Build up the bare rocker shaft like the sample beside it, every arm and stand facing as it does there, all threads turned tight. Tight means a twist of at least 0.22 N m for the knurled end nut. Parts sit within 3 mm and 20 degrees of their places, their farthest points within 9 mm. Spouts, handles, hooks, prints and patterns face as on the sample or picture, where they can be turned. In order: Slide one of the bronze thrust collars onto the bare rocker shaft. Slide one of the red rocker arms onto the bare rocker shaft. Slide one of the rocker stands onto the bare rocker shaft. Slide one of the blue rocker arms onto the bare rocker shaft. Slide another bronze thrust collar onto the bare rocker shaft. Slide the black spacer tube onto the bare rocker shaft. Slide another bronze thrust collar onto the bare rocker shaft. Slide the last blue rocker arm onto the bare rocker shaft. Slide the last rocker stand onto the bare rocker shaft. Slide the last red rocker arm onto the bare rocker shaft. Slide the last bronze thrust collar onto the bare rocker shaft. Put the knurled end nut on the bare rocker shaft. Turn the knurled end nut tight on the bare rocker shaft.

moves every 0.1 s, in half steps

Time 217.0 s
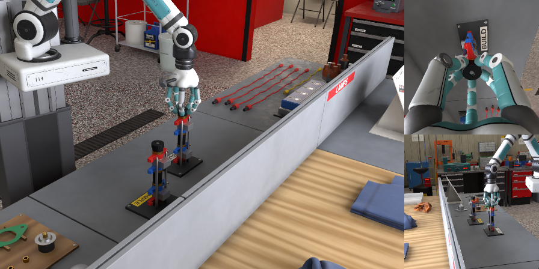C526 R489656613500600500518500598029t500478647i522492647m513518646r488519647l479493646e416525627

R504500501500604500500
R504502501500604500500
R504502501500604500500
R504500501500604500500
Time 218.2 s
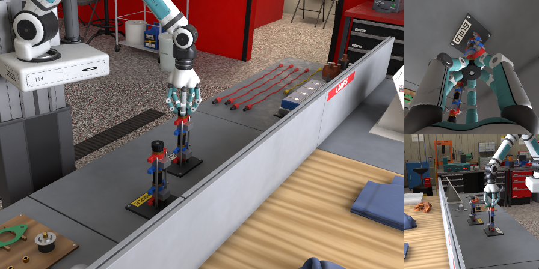C526 R489656613500600500556500417029t500478646i522492647m513519646r487519647l479493646e416525627

R504500501500604500500
R504500500500604500500
R504502500500604500500
R504500500500604500500
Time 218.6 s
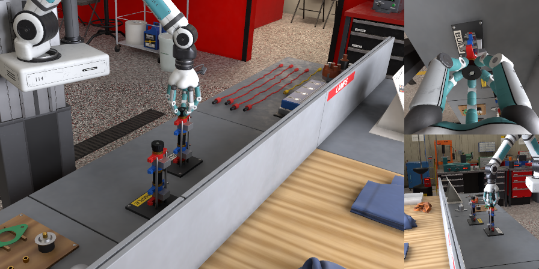C526 R489656613500600500481500402029t500478646i522492647m513519646r487519647l479493646e417525627

R504500500500604500500
R504502501500604500500i478508488m489482488r512479487
R504500501500604500500
R504500500500604500500
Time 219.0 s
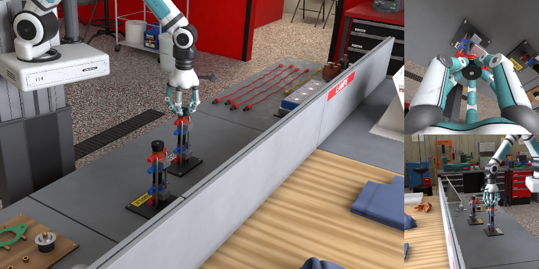C526 R489656613500600500417500445029t500478646i522492647m513519646r487519647l479493646e417525627

R504502500500602500500
R504500501500582500500
R504500501500552500500
R504502500500526500500
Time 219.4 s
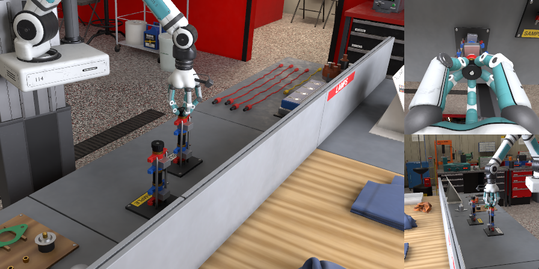C526 R489656613500600500400500494029t500478646i522492647m513519646r487519647l479493646e416525627

hold
R504500501500502500500
hold
Rt500514493i480507489m490484490r511481489l518507490
Rt500506497i491503496m495492496r505491496l508503496
R504500500500498500500t500499500i500500501m500500501r500499500l500499500
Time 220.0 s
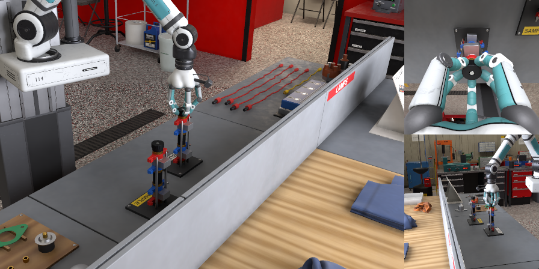C526 R489656613500600500400500496030t500478646i522492647m514519647r487519647l479493646e416525627

R504502500500496500500i501500500m500501500r499500500l499500500
R504502500500492500500r500500499
R502502501500470500500t500499500i500500499m500500499r500500499l500500499
R502502501500442500500t500498499i501499499m501500499r499501499l499499499
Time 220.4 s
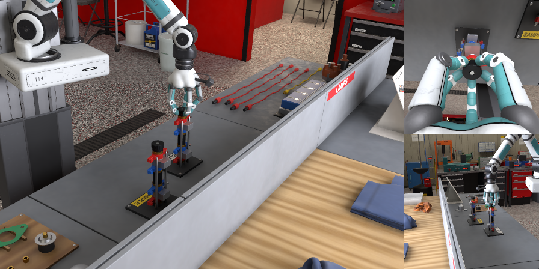C526 R489656614500600500401500485034t500476647i524492647m514521647r486520648l477492646e416525627

R503502499500418500500t500494499i505498499m504503499r497505499l494498499
R503504499500404500500t500495500i506498499m505504499r496505499l494498500
R503504499500398500500i504499500m503503500r497503500l496499501
R502502501500396500500m501501500
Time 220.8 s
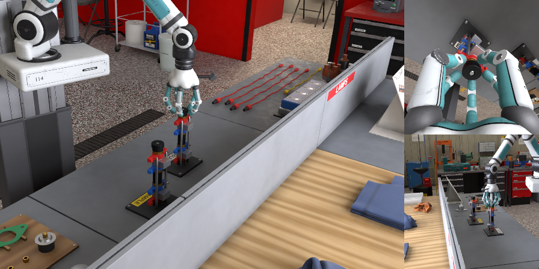C526 R489656613500600500433500426044t500470646i529490646m518524646r483525646l472490646e416525627

R504502501500396500500
R504502500499398502500
R503502499499398502500i499501500
R503502499500396500500
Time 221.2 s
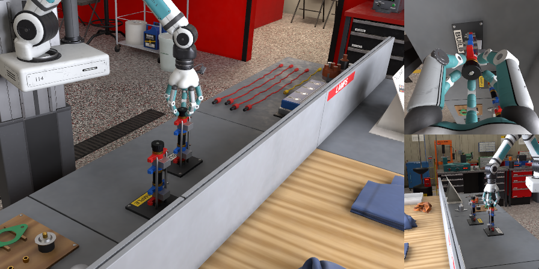C526 R489656613500600500505500400045t500470647i529490647m518524646r482525647l472490647e416525627

R503502499500396500500
R504502500500396500500
R504502501500396500500
R502502501500396500500
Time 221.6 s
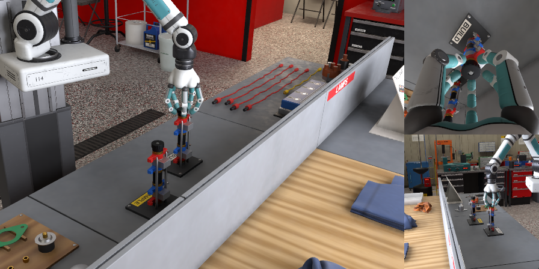C526 R489656613500600500575500434045t500470647i528491647m518524646r482525647l472490647e416525627

R502502501499398502500
R503502499499398502500
R504502500500396500500
R504502500500396500500
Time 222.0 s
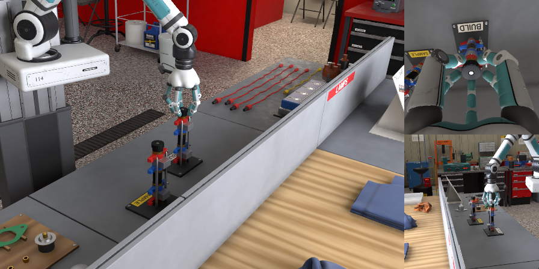C526 R489656613500600500600500506045t500470647i528491647m518524646r482525647l472490647e416525627

R503502499500396500500
R502504501500396500500
R502502501499396502500
R504502500499398502500
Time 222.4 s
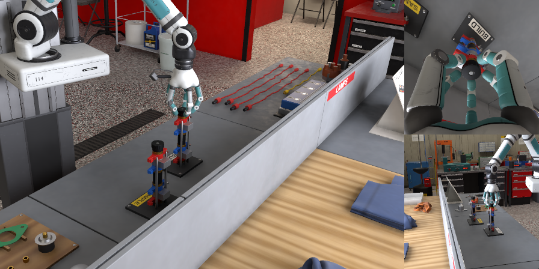C526 R489656614500600500566500575045t500470647i528491647m518524646r482525647l472490647e416525627

R504502500500398500500
R503502499500396500500
R502502501500396500500
R504502501500396500500
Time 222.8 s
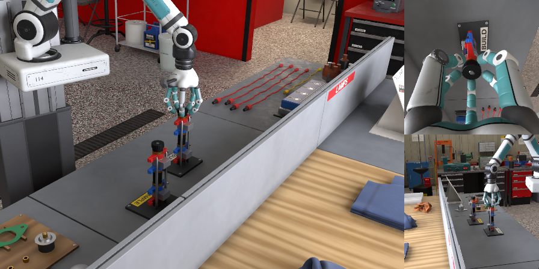C526 R489656613500600500493500600045t500470647i528491647m518524646r482525647l472490647e416525627

R504502500500396500500
R503502499500396500500
R503502499500398500500
R503502499500412500500
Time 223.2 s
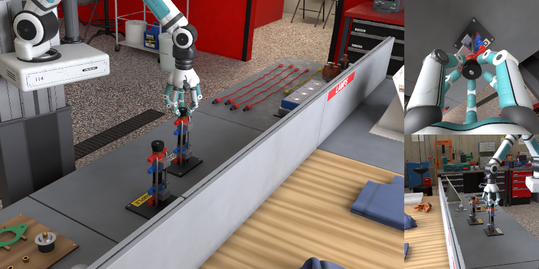C526 R489656613500600500425500566045t500470647i528491647m518524646r482525647l472490647e416525627

R504502500500438500500
R504504501500466500500
hold
R502502501500498500500
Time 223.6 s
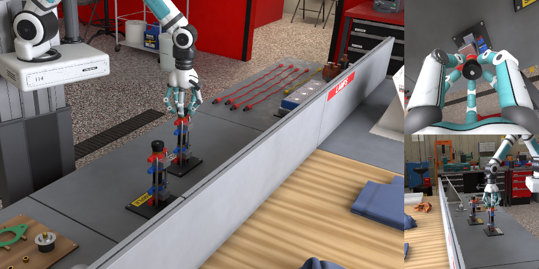C526 R489656614500600500408500540045t500470647i528491647m518524646r482525647l472490647e416525627

hold
hold
Rt500503500i497501500m498498500r502497500l503501500
Rt500505500i495501500m497497500r503496500l505502500
R503502499499504502500t500505500i495501500m497497500r503496500
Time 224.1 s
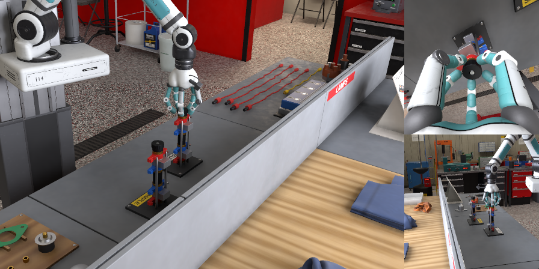C526 R489656614500600500408500540040t500473647i526492647m517523646r483523647l474491647e416525627

R503502499499514502500t500505500i495502500m497497500r503495500l505502500
R504502500500538500500t500505500i495502500m498496500r503495500l505502500
R504502500500566500500t500501500i500501500m498496501r503495500l505502500
R502502501500588500500t500501499i497501499m500499500r502498499l502500499
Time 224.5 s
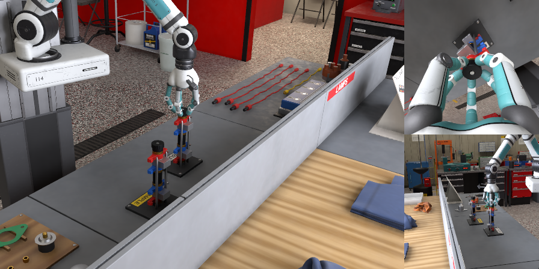C526 R489656613500600500423500564033t500476647i524492648m515520647r486520648l478493648e416525627

R502504501500600500500t500508496i487505494m493492495r507489494l511503494
R503504499500604500500t500516492i477508487m487484488r512482487l520506488
R503502499500604500500t500521489i472510482m484480484r516477483l526508483
R502502501500606500500m485480485
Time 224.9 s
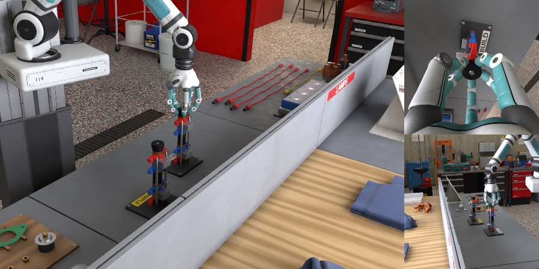C526 R489656613500600500490500599029t500477646i522493647m513518646r487519647l479493646e416525627

R502502501502606501500i473508483l525508484
R504500501502606501500
R504500501499606502500
R504502501500606500500
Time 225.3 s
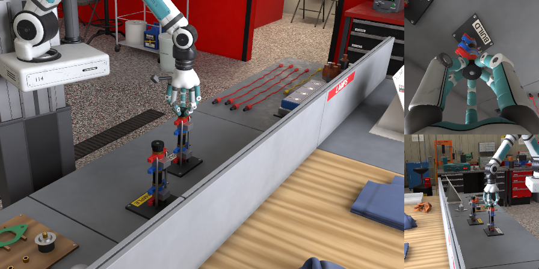C526 R489656613500600500565500576029t500478646i522493647m514518646r487519647l479493646e416525627

R504502501500606500500
R504500501502606501500
R504500501502604501500
R504500501500606500500m485481486r514477484
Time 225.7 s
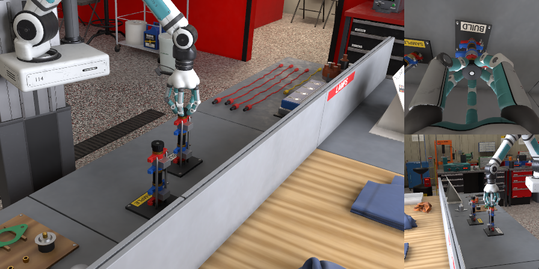C526 R489656613500600500600500507029t500478646i522492647m514518646r488519647l479494646e417525627

R504500501500606500500
R504500501500606500500
R504500501500606500500m483482486r513476484l525505485
R506500502500608500500
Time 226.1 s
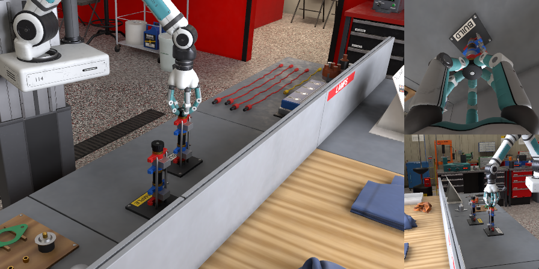C526 R489656613499600500575500434030t500478646i521491647m516517646r489520646l479496646e417525627

R506500502500602500500i474511483m480483485l525501485
R504500500500576500500i478516485m478487486r508472483l528495485
R504500500501548498500i481519486m476489486r505471483l529491485
R504500500501524498500i481520485m475490486r504470483l529489484
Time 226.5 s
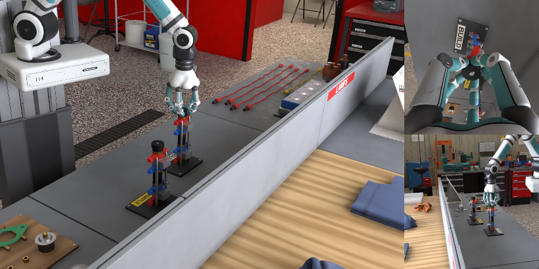C526 R489657613500600500528500404029t500478646i518487646m518514645r492522646l478501645e417525627

Ri481521485m474490486l530488484
Ri482522485m473491486r503470483l530487484
hold
Ri482523485m473491486r504469483l531488483
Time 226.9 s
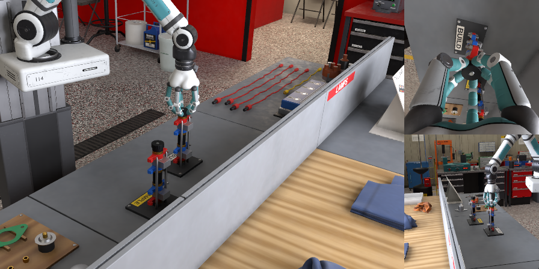C526 R489656613500600500526500403029t500478646i518489646m516515645r489520646l477496646e417525627

hold
hold
R500498500i481518486m475491486r509472483
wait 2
Rt500510495i489507494m487494494r506486493l518497492
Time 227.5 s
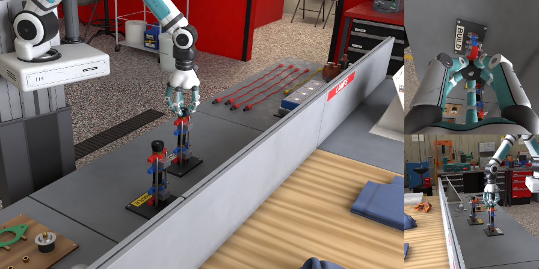C526 R489656613500600500526500404029t500478646i520493646m515516645r486518647l477494646e416525627

Rt500501500i499500500m500499500r500499500l501500500
Rt500499500i501500500m500501500r499500500l500499500
Rr499500500l500499500
R503502499t500500499i500501499m499501499l500499499
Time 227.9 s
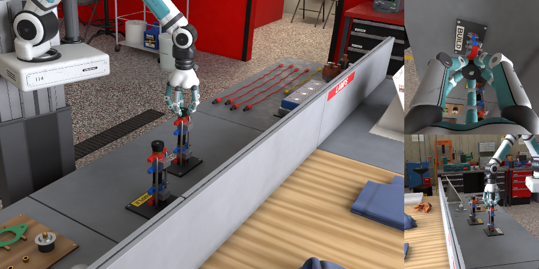C526 R489656614500600500525500403033t500476647i522491647m517518646r485520647l475494647e416525627

Rt500499499i500501499m499501499r499500499l499499499
Rt500495499i504500499m501504499r497503499l496498499
Rt500490500i510499499m503509500r494507499l492496500
Rt500489501i514497500m505512501r494509500l490495501
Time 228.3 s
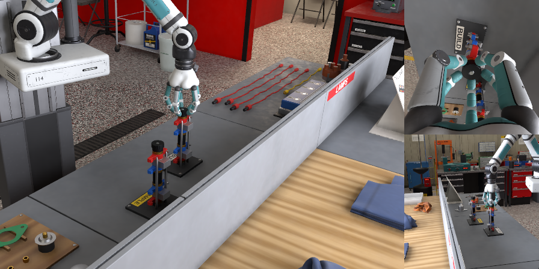C526 R489656613500600500524500403041t500471646i526491646m518521645r483523646l472492646e416525627

Rt500491500m505510501r495508500
Rt500495500i506498501m503505501l495498500
hold
hold
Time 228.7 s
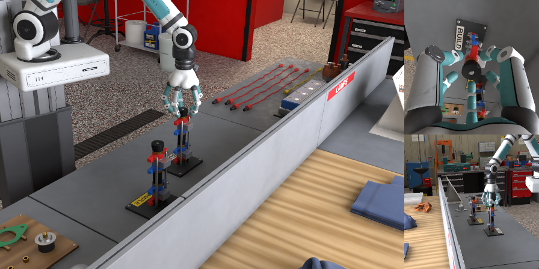C526 R489656613500600500524500403060t500462647i536488647m523531647r478531646l464489647e416525627

hold
R502496501
R502484501
R496466500
R486450503
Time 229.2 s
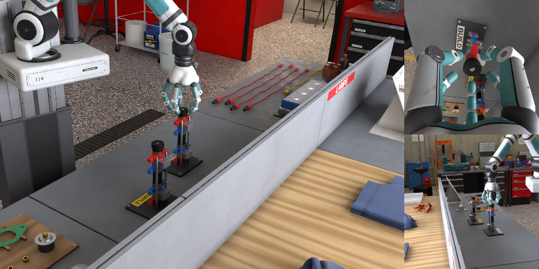C526 R488652614500600500524500403060t500462647i536488647m523531647r478531646l464489647e413523628

R473444505
R459444508499500502500
R447452510
R437462513
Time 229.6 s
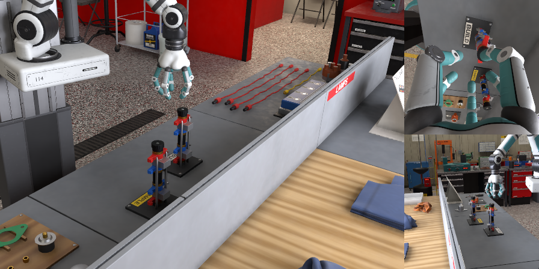C526 R479640615500600500524500403060t500462647i536488647m523531647r478531646l464489647e400516630

R436472512
R437478513
R447486510
R464492506
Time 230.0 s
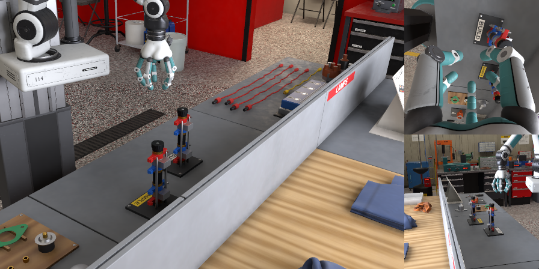C526 R465634618500600500524500403060t500462647i536488647m523531647r478531646l464489647e386511633

R482498504
hold
hold
hold
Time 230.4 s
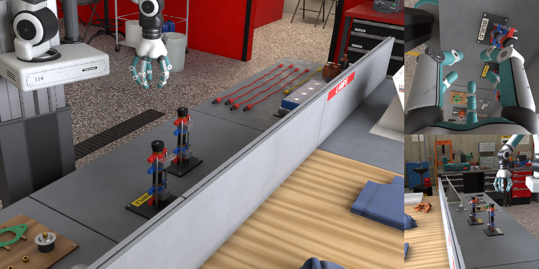C526 R462634618500600500524500403060t500462647i536488647m523531647r478531646l464489647e384510633

hold
hold
hold
hold
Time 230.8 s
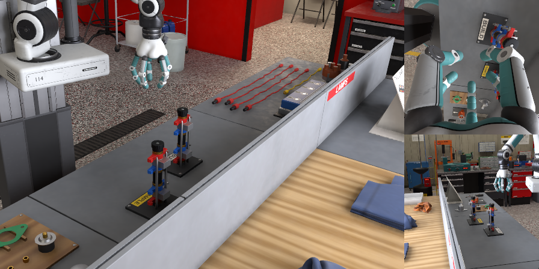C526 R462634618500600500524500403060t500462647i536488647m523531647r478531646l464489647e384510633

hold
hold
hold
hold
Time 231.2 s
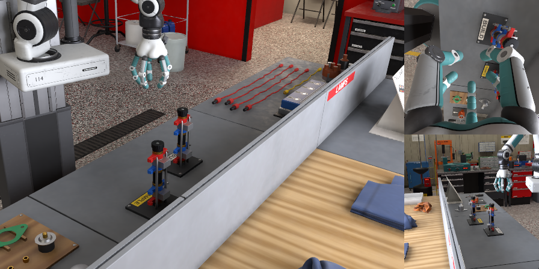C526 R462634618500600500524500403060t500462647i536488647m523531647r478531646l464489647e384510633

done
